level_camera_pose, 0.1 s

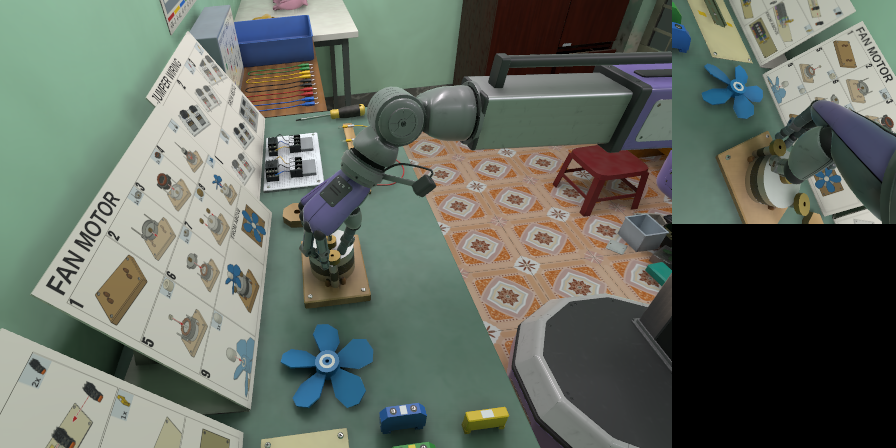R -37 448 451, -9 99 12, -82 0 -57, 21, tips 15 28 122, 24 66 123, 6 63 123, -7 28 65, -17 31 57. Base. Camera 538, -4 65 76, 100 7 0
R491612363491599512418500443021t500500500i500500500m500500500r500500500l500500500 B500500500

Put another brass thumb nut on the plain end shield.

R491612363485598510447501415003t501513496i499491498m500495498r499502508l500501511
